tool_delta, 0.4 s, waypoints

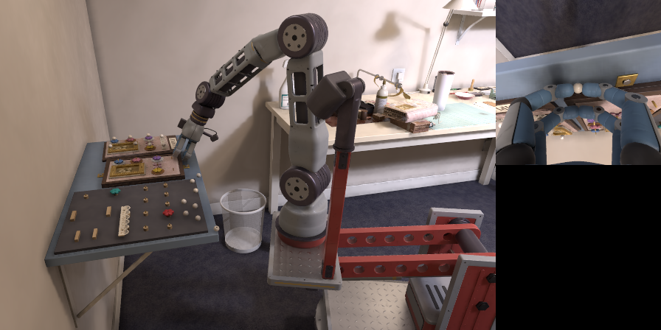R -241 554 1185, -47 88 -4, 8 -1 -100, 9, tips 18 -13 130, 18 13 130, -18 7 130, -18 -6 130. Base. Camera 1382, 0 44 90, 100 0 0

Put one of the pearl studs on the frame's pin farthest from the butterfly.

R485501475500500500491t500505498i500492497m500493497r500507497 B501500500
